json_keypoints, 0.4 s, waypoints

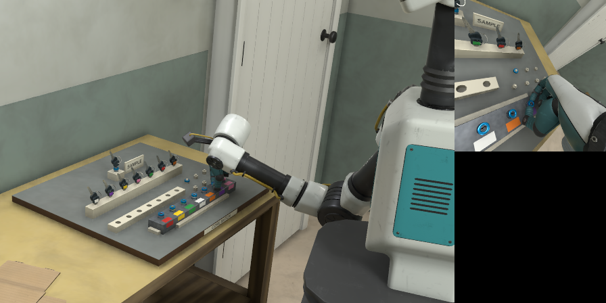R 477 -467 43, 0 0 -100, 41 -91 0, 4, tips 17 33 106, 18 59 107, 6 44 66, -9 41 59, -21 40 54. Base. Camera 79 1024 773, 23 -90 -38, -96 -28 9
{"arm": {"points": [477.5, -467.5, 163.2, 472.3, -456.6, 43.3, 481.9, -478.1, 43.2], "thumb": [17.5, 33.2, 105.9], "index": [18.2, 59.3, 107.5], "middle": [6.2, 44.2, 66.2], "ring": [-9.5, 41.1, 59.3], "little": [-21.4, 40.5, 54.0]}, "base": [0.0, 0.0, 0.000]}

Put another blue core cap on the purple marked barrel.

{"arm": {"points": [476.5, -468.3, 162.5, 469.8, -454.0, 42.6, 482.4, -482.4, 42.5], "thumb": [17.5, 27.9, 107.0], "index": [18.2, 63.5, 107.7], "middle": [6.2, 44.2, 66.1], "ring": [-9.6, 41.2, 60.1], "little": [-20.9, 40.2, 54.4]}, "base": [0.0, 0.5, 0.001]}
